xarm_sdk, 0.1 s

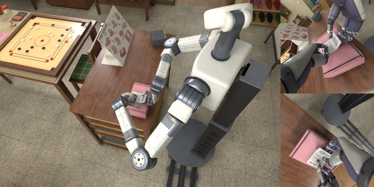R 365 155 921, 74 27 -61, -58 -21 -79, 19, tips 15 30 124, 21 65 125, 4 63 123, -12 65 121, -27 67 109. L 416 242 898, 1 -3 -100, -34 94 -4, 0, tips 33 -78 95, 30 -110 121, 5 -40 64, -10 -37 59, -22 -38 54. Base. Camera -38 652 1965, 36 -40 -84, -81 -59 -7
right.set_servo_cartesian([365.3, 154.5, 920.6, -127.9, -0.2, -70.0])
right.set_gripper_position(172)
right.move_thumb(15.3, 29.7, 123.8)
right.move_index(21.1, 65.3, 124.9)
right.move_middle(4.3, 62.9, 123.5)
right.move_ring(-12.2, 65.1, 121.4)
right.move_little(-27.4, 67.4, 109.4)
left.set_servo_cartesian([415.6, 242.5, 897.7, -177.9, 0.1, -159.8])
left.set_gripper_position(0)
left.move_thumb(32.9, -77.6, 94.6)
left.move_index(29.7, -110.4, 121.5)
left.move_middle(5.3, -39.9, 63.9)
left.move_ring(-9.5, -37.3, 59.0)
left.move_little(-22.1, -37.7, 54.5)
base.move(0.0, 0.0, 0.0)

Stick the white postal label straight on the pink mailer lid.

right.set_servo_cartesian([362.7, 153.7, 918.4, -127.9, -0.2, -69.9])
right.set_gripper_position(207)
right.move_thumb(15.1, 29.8, 123.9)
right.move_index(21.2, 65.5, 124.9)
right.move_middle(3.4, 71.5, 125.2)
right.move_ring(-12.2, 65.1, 121.3)
right.move_little(-27.3, 67.5, 109.4)
left.set_servo_cartesian([414.8, 244.2, 890.7, -179.8, 0.1, -159.8])
left.move_thumb(32.7, -77.9, 94.3)
left.move_index(28.4, -104.8, 123.7)
left.move_middle(5.3, -40.0, 63.9)
left.move_ring(-9.5, -37.3, 58.9)
base.move(0.1, 0.0, 0.0)
